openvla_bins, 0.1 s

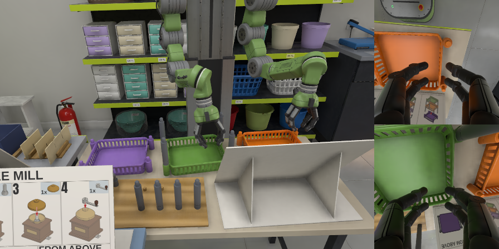R 94 67 933, 19 92 33, 98 -19 -4, 34, tips 18 -25 147, 18 24 146, -18 25 146, -18 -25 147. L 462 7 988, -1 90 44, 100 -2 7, 34, tips 18 25 147, 18 -25 147, -18 -25 147, -18 25 147. Base. Camera 613, -3 -87 -50

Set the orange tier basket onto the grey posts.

145 124 131 133 126 128 68 128 128 128 128 128 128 128 128 128 128 128 128 130 133 126 132 129 126 70 128 128 128 128 128 128 128 128 128 128 128 128 128 128 128
